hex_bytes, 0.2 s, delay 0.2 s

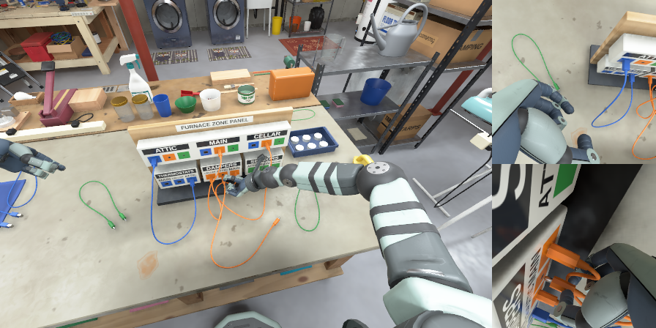R -86 611 446, -96 -1 28, -4 99 -10, 3, tips 15 27 90, 16 47 92, 5 38 54, -9 36 47. L -385 332 275, 82 57 -8, 46 -72 -52, 19, tips 14 -17 90, 14 -62 91, 5 -36 63, -8 -34 56. Base. Head -8 49. Camera 683, 0 75 66, 100 0 0

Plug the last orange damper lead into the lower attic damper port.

8207FA806800800800FFF800800800800800800800800800800800800800800800800800800C31800800800800800800800800800800800800800800800800800
